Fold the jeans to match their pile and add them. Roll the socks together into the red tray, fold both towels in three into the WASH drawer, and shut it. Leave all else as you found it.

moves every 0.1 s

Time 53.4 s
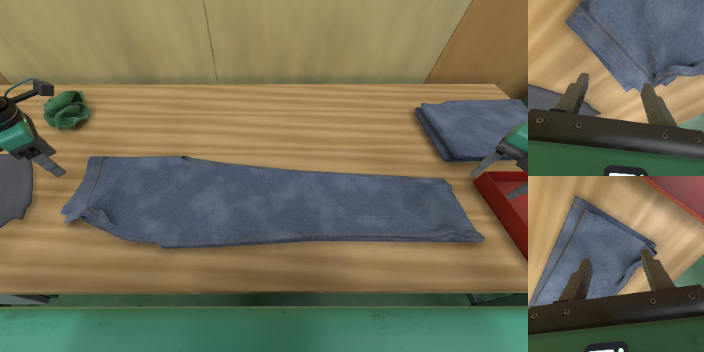C552 R625605327494600505568508427065e665555238 L379604340502600506569503427070e341559251 E500552

R496508502500482500500 L499508510497482497500
R497508502500482501500 L499509508498483497500
R497509502500482501500 L499509506498483498500
R497510501500482500500 L499510505497483498500
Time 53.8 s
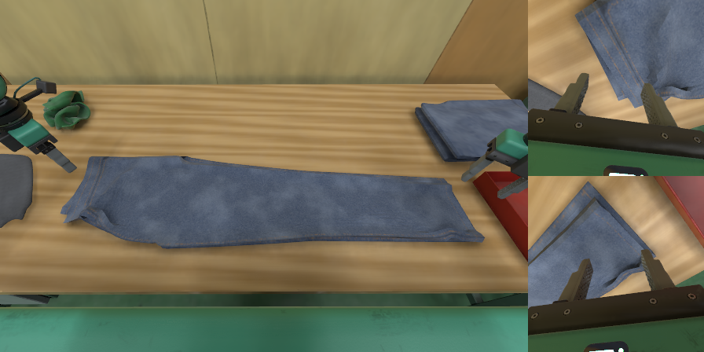C552 R624608328492600503583509445065e665555240 L379608343504600503583498445070e342560255 E500552

R498510500500483500500 L500511504497482498500
R499511500500482500500 L500512503498482497500
R499512500500482500500 L500512502498482497500
R500516499500482500500 L500515500498482498500
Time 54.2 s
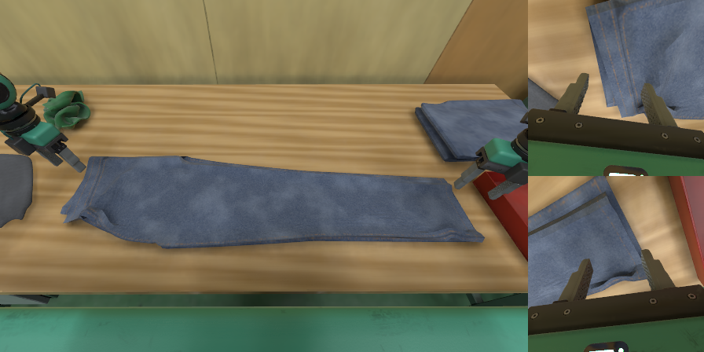C552 R623614329491600501596508472065e665556242 L378614345508600500596492472070e342562257 E500552

R500519499500483500500 L500519499498483499500
R500524499501484500500 L500523499499484500500
R500526499502485500500 L500526499499485500500e501503503
R500524499501488500500 L500524499499488500500e501501504
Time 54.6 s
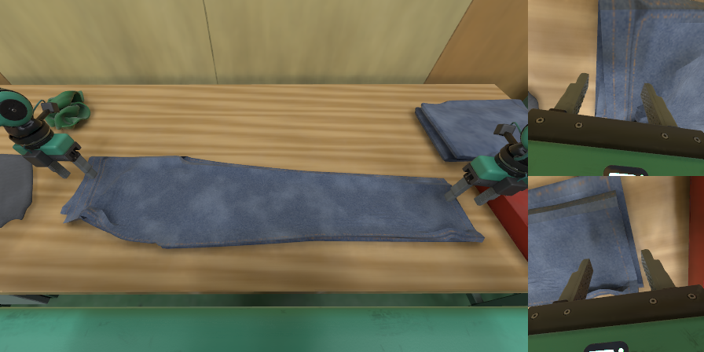C552 R623624329491600500599509494065e665557243 L379625345509600500599491494070e342563257 E500552

R500518499501491500500 L499518499499491500500
R500510499 L500510499500495500500
hold
R500499499500500500500
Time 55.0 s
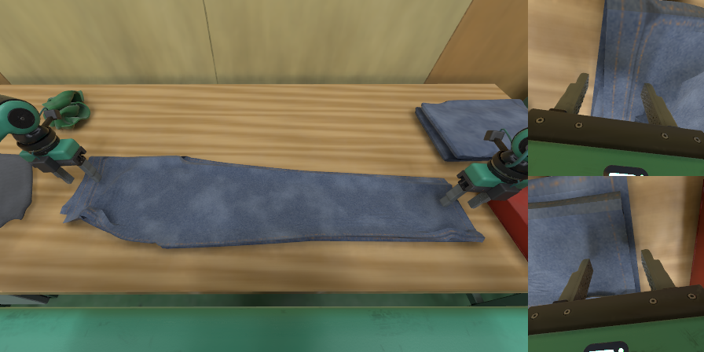C552 R623628329491600500600509500065e664558244 L379628345509600500600491501070e342564258 E500552

L499499499
hold
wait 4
R500501499 L500501499
R500503499 L500504499
